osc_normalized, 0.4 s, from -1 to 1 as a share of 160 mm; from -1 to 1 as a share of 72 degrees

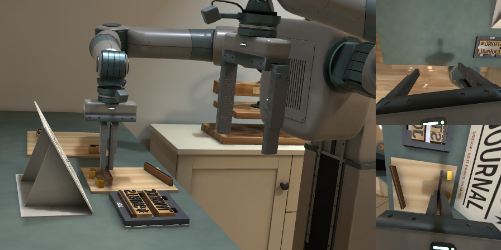R 549 -156 46, 0 0 -100, 98 -19 0, 8. L 528 423 261, 0 0 -100, 0 -100 0, 128. Base. Camera 1073 1214 467, -47 -86 -20, -88 46 9

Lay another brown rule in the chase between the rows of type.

[-0.011, 0.179, 0.155, 0.000, 0.000, 0.000, 1.00, 0.000, 0.000, 0.000, 0.000, 0.000, 0.000, -1.00, 0.000, 0.000, 0.000]
